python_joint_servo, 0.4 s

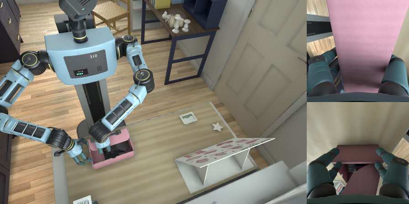R joints 59 53 -77 109 -99 68 53, 432 -134 89, 1 35 -94, -100 2 0, 79, tips 19 -48 131, 19 48 131, -19 49 130, -19 -47 130. L joints 90 2 -102 66 -69 87 60, 437 -36 153, -31 0 -95, 95 -2 -31, 63, tips 19 38 131, 19 -41 131, -19 -41 131, -19 38 131. Torso joints 678. Base. Camera 931 -46 1051, -56 31 -77, 40 91 8
right.servo_j([1.032, 0.930, -1.348, 1.898, -1.727, 1.178, 0.919])
right.gripper.move(0.079)
right.move_thumb(0.019, -0.048, 0.131)
right.move_index(0.019, 0.048, 0.131)
right.move_middle(-0.019, 0.049, 0.130)
right.move_ring(-0.019, -0.047, 0.130)
left.servo_j([1.569, 0.036, -1.785, 1.147, -1.208, 1.523, 1.050])
left.gripper.move(0.063)
left.move_thumb(0.019, 0.038, 0.131)
left.move_index(0.019, -0.041, 0.131)
left.move_middle(-0.019, -0.041, 0.131)
left.move_ring(-0.019, 0.038, 0.131)
torso.move(0.678)
base.move(0.000, 0.000, 0.000)

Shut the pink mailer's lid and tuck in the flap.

right.servo_j([1.028, 0.909, -1.361, 1.879, -1.743, 1.180, 0.925])
right.gripper.move(0.080)
right.move_middle(-0.019, 0.047, 0.132)
right.move_ring(-0.019, -0.048, 0.131)
left.servo_j([1.576, 0.038, -1.804, 1.158, -1.263, 1.465, 1.057])
left.gripper.move(0.049)
left.move_thumb(0.018, 0.034, 0.131)
left.move_index(0.019, -0.030, 0.131)
left.move_middle(-0.019, -0.031, 0.131)
left.move_ring(-0.019, 0.030, 0.131)
torso.move(0.677)
